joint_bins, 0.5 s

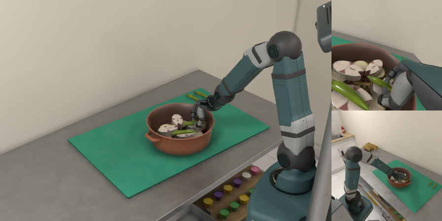R joints 26 12 132 -4 28, 506 -181 77, 22 20 -95, 68 -74 0, 4, tips 17 28 106, 20 50 108, 6 44 65. Torso joints 586. Base. Camera -178 1218 1080, 43 -74 -52, -86 -50 0

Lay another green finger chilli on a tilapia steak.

128 123 127 134 128 26 127 123 130 128 134 130 128 128 128 128 128 128 128
